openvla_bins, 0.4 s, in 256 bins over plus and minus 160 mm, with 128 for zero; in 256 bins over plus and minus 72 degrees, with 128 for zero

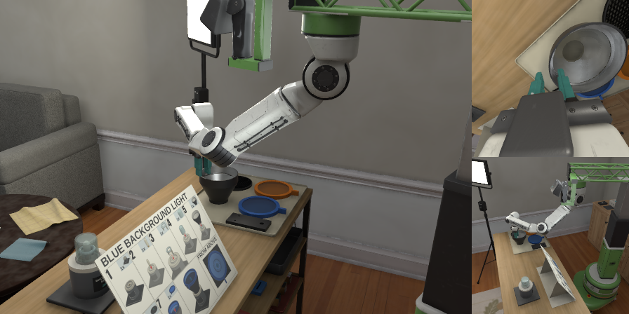R -122 54 1691, -2 94 35, 77 -21 60, 30. Base. Camera 1608, 1 -93 -36

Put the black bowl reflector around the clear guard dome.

127 128 128 128 128 128 81 128 128 128
